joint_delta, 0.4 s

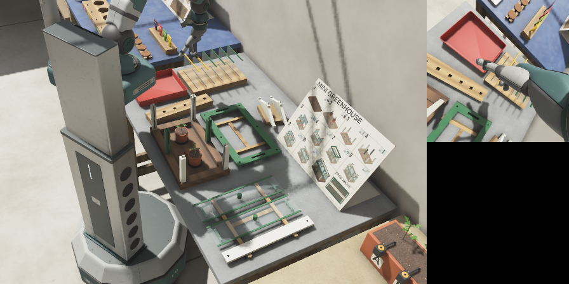R joints 6 29 120 29 -65, 442 -65 208, -30 -52 -80, 43 68 -59, 0, tips 89 64 90, 23 64 95, 5 66 99. Torso joints 768. Base. Camera -870 -1009 1233, 62 40 -68, 58 -82 5

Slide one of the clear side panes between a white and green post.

R500500500500500520t501465512i500500500m500500500 B500500500
